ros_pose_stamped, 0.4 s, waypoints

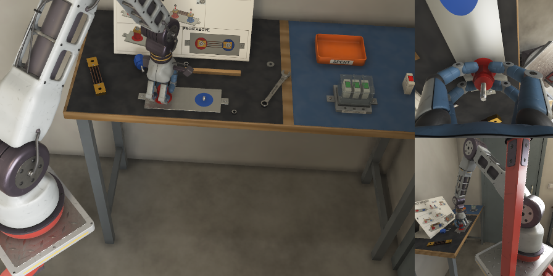R 757 146 868, -1 0 -100, -83 -56 1, 15, tips 19 -16 130, 18 15 130, -18 16 130, -18 -17 130. Base. Camera 115 -784 2095, 41 46 -78, 77 -63 3
pose: {position: {x: 0.7575, y: 0.1457, z: 0.8685}, orientation: {x: 0.882, y: -0.471, z: -0.003, w: 0.002}}
gripper: {position: 0.0148}
thumb: {thumb_x: 0.0190, thumb_y: -0.0157, thumb_z: 0.1298}
index: {index_x: 0.0184, index_y: 0.0151, index_z: 0.1300}
middle: {middle_x: -0.0184, middle_y: 0.0161, middle_z: 0.1303}
ring: {ring_x: -0.0184, ring_y: -0.0168, ring_z: 0.1305}
base: {forward: 0.0000, left: 0.0000, turn_left: 0.000}

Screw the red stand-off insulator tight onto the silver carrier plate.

pose: {position: {x: 0.7601, y: 0.1459, z: 0.8690}, orientation: {x: 0.864, y: -0.504, z: -0.001, w: 0.001}}
gripper: {position: 0.0183}
thumb: {thumb_x: 0.0190, thumb_y: -0.0181, thumb_z: 0.1299}
index: {index_x: 0.0184, index_y: 0.0167, index_z: 0.1300}
middle: {middle_x: -0.0184, middle_y: 0.0178, middle_z: 0.1302}
ring: {ring_x: -0.0184, ring_y: -0.0178, ring_z: 0.1305}
